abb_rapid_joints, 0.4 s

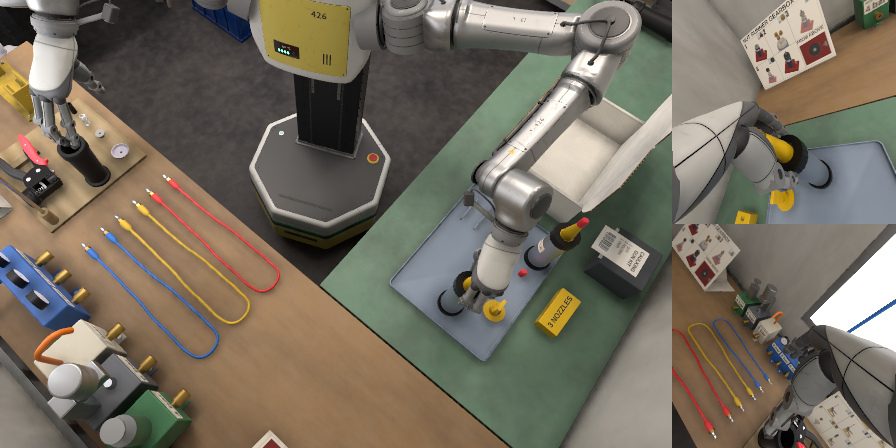R joints 75 76 -28 108 -99 101 -135, 540 -282 358, 0 0 -100, 100 0 0, 104, tips 9 -10 133, 25 112 135, 7 113 135, -11 113 131. L joints 97 105 -110 120 71 -40 47, 570 510 157, 0 0 -100, -100 -2 0, 50, tips 13 -18 134, 26 -85 135, 7 -84 135, -11 -44 65. Torso joints 572. Base. Camera 914 295 1057, -40 -9 -91, -29 96 3
T_ROB_R: MoveAbsJ [74.6,76.4,-28.1,107.8,-98.7,100.8,-135.3], vmax, fine, tool0;
T_ROB_R: g_MoveTo 103.7;
T_ROB_R: Set_thumb [8.8,-10.0,133.1];
T_ROB_R: Set_index [24.9,112.2,134.9];
T_ROB_R: Set_middle [6.5,112.7,135.3];
T_ROB_R: Set_ring [-11.4,113.1,131.4];
T_ROB_L: MoveAbsJ [97.0,105.5,-110.2,120.1,70.9,-39.7,46.5], vmax, fine, tool0;
T_ROB_L: g_MoveTo 49.9;
T_ROB_L: Set_thumb [13.3,-18.2,133.9];
T_ROB_L: Set_index [25.9,-84.8,135.3];
T_ROB_L: Set_middle [6.5,-83.8,134.8];
T_ROB_L: Set_ring [-10.6,-43.8,65.1];
Set_torso [571.9];
Set_base [0.0,0.0,0.0];

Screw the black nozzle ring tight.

T_ROB_R: MoveAbsJ [74.9,76.0,-28.3,107.4,-98.9,101.0,-135.4], vmax, fine, tool0;
T_ROB_L: MoveAbsJ [96.8,102.9,-106.9,109.4,111.0,-37.6,-12.0], vmax, fine, tool0;
T_ROB_L: g_MoveTo 35.1;
T_ROB_L: Set_thumb [16.3,-50.1,125.9];
T_ROB_L: Set_index [24.0,-66.5,132.6];
T_ROB_L: Set_middle [6.5,-66.6,130.6];
T_ROB_L: Set_ring [-10.6,-45.1,61.1];
Set_torso [570.6];
Set_base [0.0,-0.1,0.0];
